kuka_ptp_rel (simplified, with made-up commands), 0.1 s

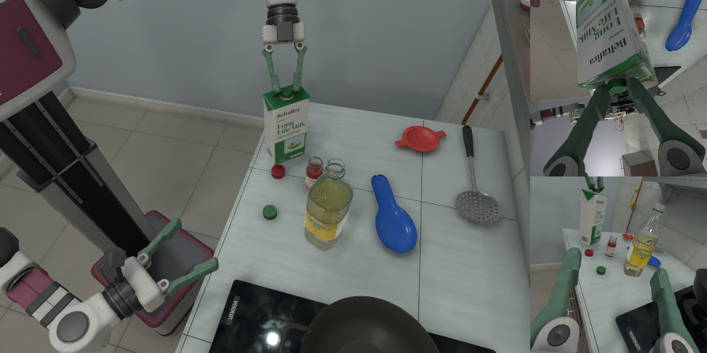R joints 26 7 54 -85 76 -99, 503 -13 192, 18 98 -9, 98 -18 0, 96. L joints 10 74 111 97 -70 -28, 455 365 268, 39 -49 -78, 78 63 -1, 25. Torso joints 887. Camera 782 -129 742, -38 46 -81, 81 58 -5

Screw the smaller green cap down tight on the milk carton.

R: PTP_REL {A1 -0.10, A2 -0.02, A3 0.23, A4 -0.06, A5 -0.02, A6 0.10}
L: PTP_REL {A1 2.36, A2 -1.16, A3 -6.19, A4 -0.52, A5 -1.73, A6 -2.47}
L: GRIP(0.9)
